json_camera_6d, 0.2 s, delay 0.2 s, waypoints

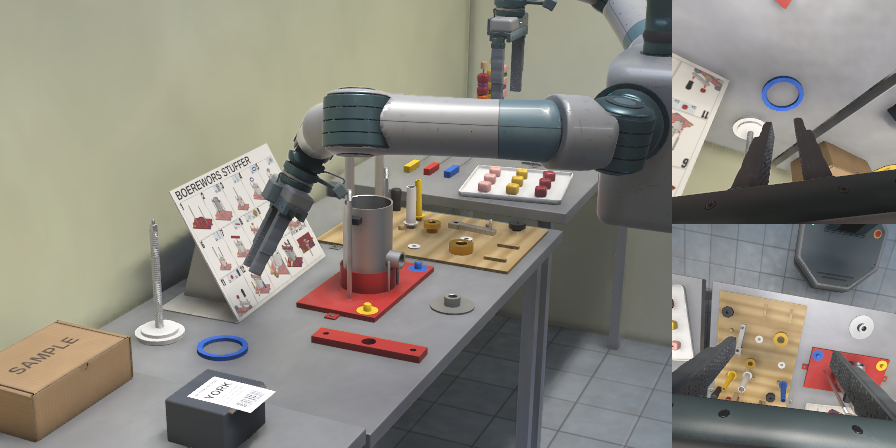R 373 -289 2394, 1 95 32, -43 29 -85, 128. L -152 75 2042, -45 88 13, 33 30 -90, 28. Camera 884, 0 -95 -32
{"right": {"position": [0.373, -0.289, 2.394], "rotation": [0.902, 0.133, -0.411, -0.432, 0.290, -0.854], "gripper": 0.128}, "left": {"position": [-0.152, 0.075, 2.042], "rotation": [0.829, 0.364, 0.424, 0.328, 0.299, -0.896], "gripper": 0.028}}

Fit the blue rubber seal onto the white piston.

{"right": {"position": [0.373, -0.289, 2.394], "rotation": [0.902, 0.134, -0.410, -0.432, 0.291, -0.854], "gripper": 0.128}, "left": {"position": [-0.199, 0.161, 2.007], "rotation": [0.765, 0.468, 0.443, 0.331, 0.304, -0.893], "gripper": 0.028}}
